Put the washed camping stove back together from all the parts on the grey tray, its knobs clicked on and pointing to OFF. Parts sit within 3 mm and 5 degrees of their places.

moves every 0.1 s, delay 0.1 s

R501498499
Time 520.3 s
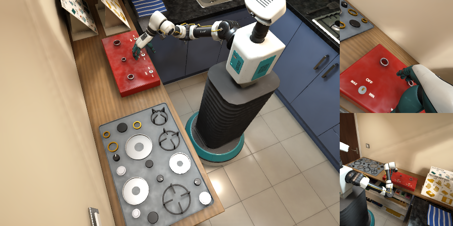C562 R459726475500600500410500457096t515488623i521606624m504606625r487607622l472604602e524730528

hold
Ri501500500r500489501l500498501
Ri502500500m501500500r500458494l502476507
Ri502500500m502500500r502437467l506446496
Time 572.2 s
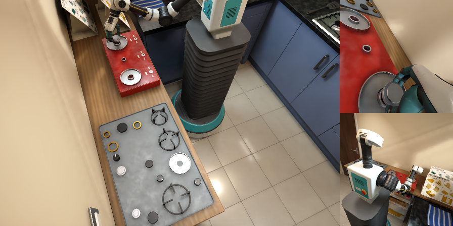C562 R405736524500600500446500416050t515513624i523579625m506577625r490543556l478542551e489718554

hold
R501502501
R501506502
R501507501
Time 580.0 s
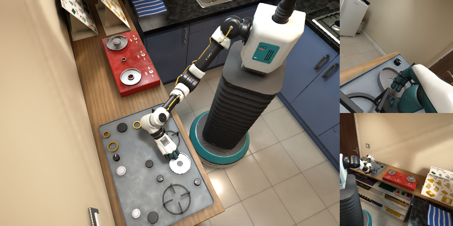C562 R500757330518596479562472427017t515531624i524563625m506563625r490540566l479539560e523718418

R501506501
hold
R501499500
Rt500505500i500496500m500495500
hold
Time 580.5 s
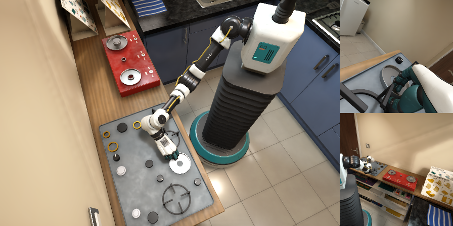C562 R500760330518596479562472427017t515531624i524563625m506563625r490540566l479539560e523719418

Rt500505500i500495500m500495500
Rt500504500i500495500m500495500
Rt500504500i500495500m500495500
Rt500504500i500495500m500494500
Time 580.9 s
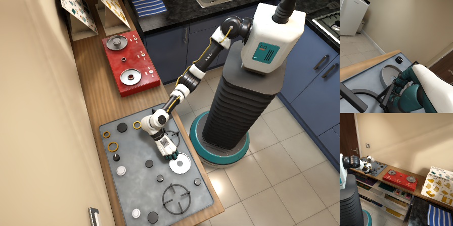C562 R499760329518596479562473427006t515536624i524558625m506557626r490540566l479539560e523718417

Rt500504500i500495500m500500499
Rt501510497i499495498m499495497r500500499l500500499
Rt504531484i496486493m498485491r500500497l500500498
Rt508546469i494477487m498476485l501500497
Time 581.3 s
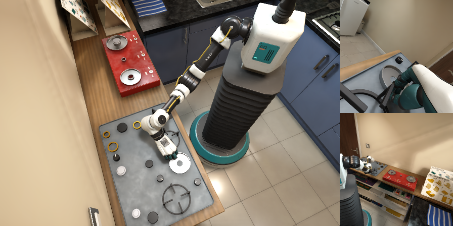C562 R500760330518596479562472427000t515539625i524553626m506554625r490540566l479539560e523718418

Rt506538476i496480490m497479488r500500497
Rt504535478i497481490m495480488r500500497l501501497
R502498501r500500497
Rr500500497l500500498
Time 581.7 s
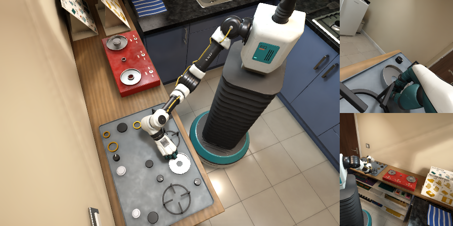C562 R499760330518596479562473427000t516543623i522553625m506553625r490540562l479539556e523719418

Rt504535479r500500497l500500498
R501496500
R501486500r500501497l500501498
R501474501
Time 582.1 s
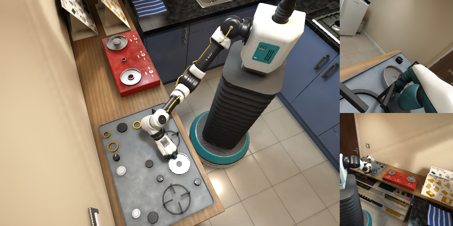C562 R500760330518596479562473427000t516542623i521553625m507553625r491540559l479540553e523719418

R502459504500502500500
R503450508500505500500t504537477i497479489m497479487r499501499l500501499
R504456516499511499500t505541472i496477487m497477485
R505470523499516499500t506545467i495475485m497475482r499501499l500501499
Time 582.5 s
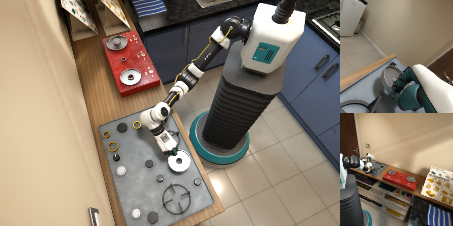C562 R500745331517596478559473424000t516542623i522553625m507553625r490541557l478541552e521719421

R506481525499517499500t507546464i494474484m497474481r500502499
R507485523499516499500i494475485
R506488518500514500500t506546465
R505491514500511500500i494474484
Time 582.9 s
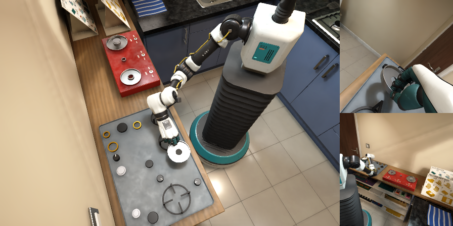C562 R501736340512596474540471413000t517543623i523553625m506553625r490543556l478542551e517722440

R503495507
R502498502
R501498500
R501498500500500500500
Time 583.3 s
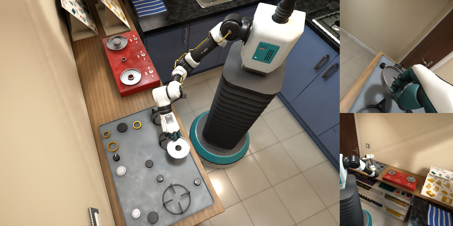C562 R502733344509596473531471409000t517543623i523553625m506553625r490543556l478542551e517722447

hold
hold
B499497495
Rt505545466 B498491486
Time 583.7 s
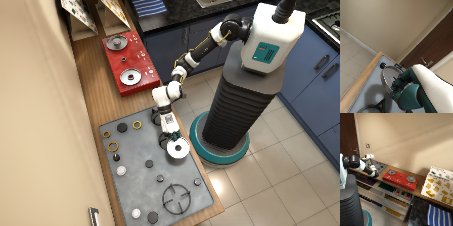C562 R502733344509596473531471409000t517543623i523553625m506553625r490543556l478542551e516722447

B497484475
B495478464
B493473455
R501499502 B492467447
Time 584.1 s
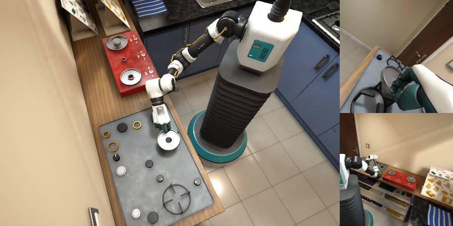C562 R488734358507596472523471407000t516543623i523553625m506553625r490543556l478542551e512722457

B491463441
B490460434
B489458431
B488457429
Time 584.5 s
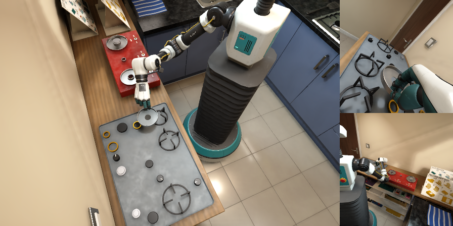C562 R463734393502596471506471404000t516543623i523553625m506553625r490543556l478542551e505722485

B488455427
B488456427
B488458431
Rt504545467m497473481 B489460434
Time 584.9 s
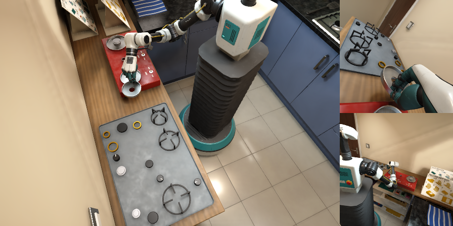C562 R442734438496596471485471405000t516543623i523553625m506553625r490543556l478542551e502722519

B491463440
B492467446
B493472454
B494478463
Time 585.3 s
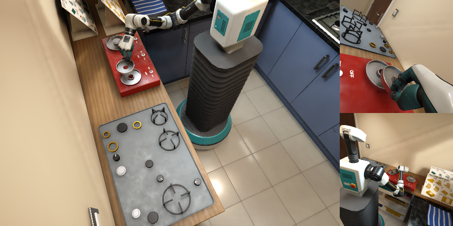C562 R433734478491596473469471409000t516543623i523553625m507553625r490543556l478542551e506723547

B496484473
B498490484
hold
hold
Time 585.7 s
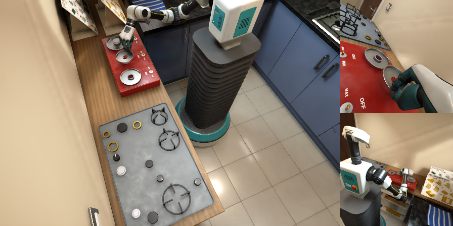C562 R431733494489596473463471412000t516543623i523553625m507553625r490543556l478542551e510723560

hold
hold
hold
hold
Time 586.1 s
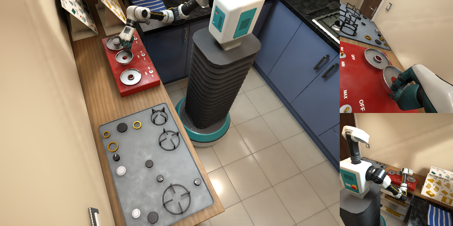C562 R431734493489596474463471412000t516543623i523553625m507553625r490543556l478542551e510723561

hold
Rt503544467
hold
hold
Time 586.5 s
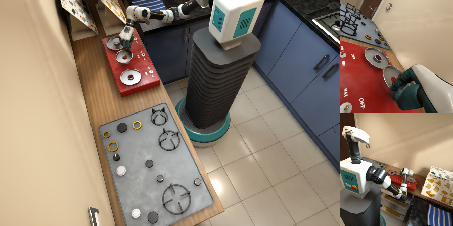C562 R431734494489596473463471412000t516543623i523553625m507553625r490543556l478542551e510722561

hold
R501498501500503500500
R500498502500506500500
R500498503500510500500
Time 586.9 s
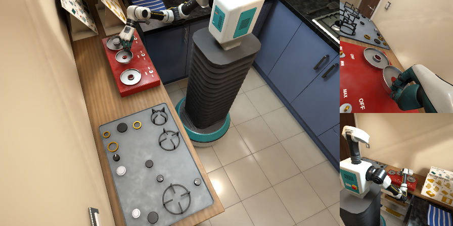C562 R431734494488596474461471413000t516543623i523553625m507553625r490543556l478542551e510722561

R500499503500512500500
R500500503500512501500
R500503502500511501500
R500505501500508500500
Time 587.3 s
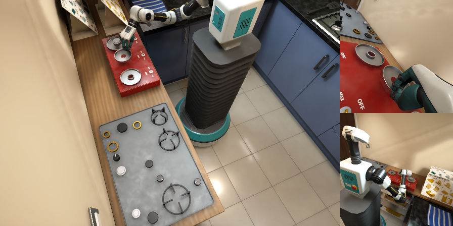C562 R430734496484596476447471420000t516543623i523553625m507553625r490543556l478542551e514725561

R501506501500505500500
R501503500
R501500499500501500500
hold
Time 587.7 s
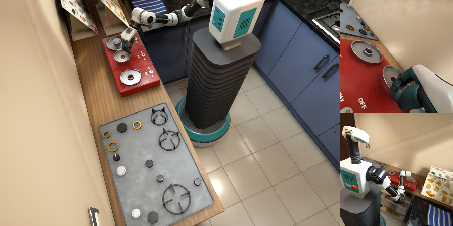C562 R430736496482596477442471424000t516543623i523553625m507553625r490543556l478542551e517727560

hold
R501504498500500502500t502544468i494475485m497473480
R502508498500500503500
R502508498
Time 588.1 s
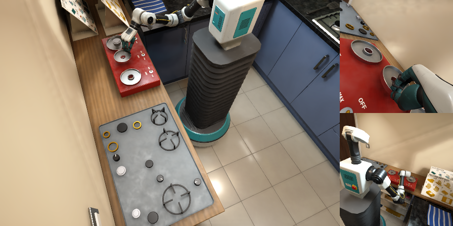C562 R430738496481595477442470424000t516543623i523553625m506553625r490543556l478542551e517727560

R501505499
R501505499500500501500
R501505499
R501505499
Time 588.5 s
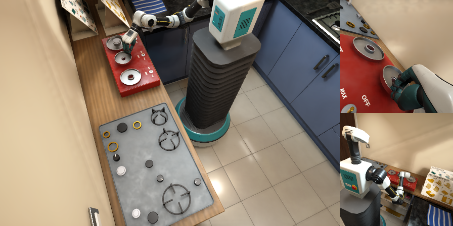C562 R430741496480595477442469424000t515543623i523553625m506553625r490543556l478542551e520729559

R501505499
R501505499
R501505499
hold
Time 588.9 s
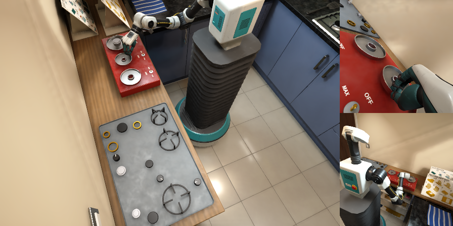C562 R430744496480595477442469424000t515543623i523553625m506553625r490543556l478542551e521730558

hold
hold
Rt499525487i497486493m499485491
Rt501500500i500499500m500499500
Rt500498500i500502500m501502500
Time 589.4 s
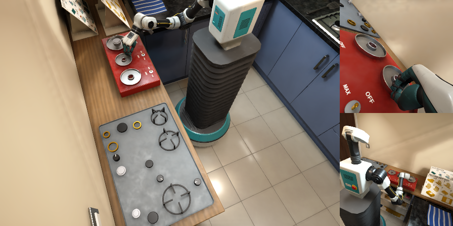C562 R430745496480595477442469424000t515542623i523553625m505553625r490543556l478542551e521730558

Rt500497500i500504500m502504500
Rt499494500i500507500m500508499r500499502l500499501
Rt499492501i500508500m500507500r500497503l500500503
Rt499494501i500505500r500499505l500499503
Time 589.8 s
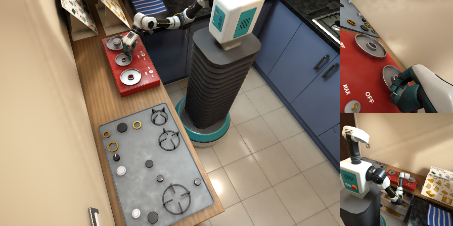C562 R430745496480595477442469424005t516538623i523557625m506558625r490543556l478542551e521730558

Ri500501500m500501500r500499504l501498506
R501494499501500499500t500497501
R500485498502500498500t500497501r500500502l500500503
R499479496505501496500t500486500i500512500m500512500r500500502l500500502
